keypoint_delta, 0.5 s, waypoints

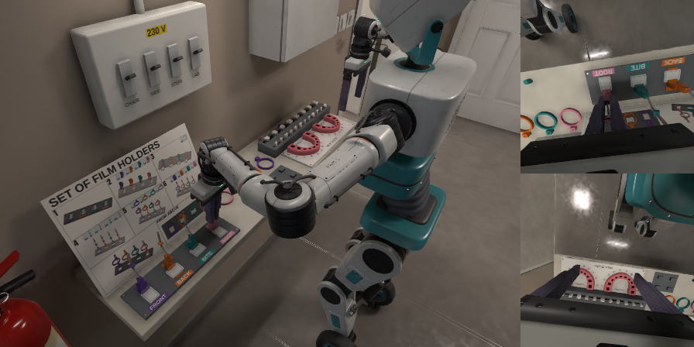R 347 573 1148, 0 100 0, -59 0 -81, 128. L -132 734 697, -11 99 8, -60 0 -80, 11. Base. Camera 795, 1 63 78, 100 -2 0

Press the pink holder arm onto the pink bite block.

R501499500499501500499501500 L501502500489500488507500512 B499500500
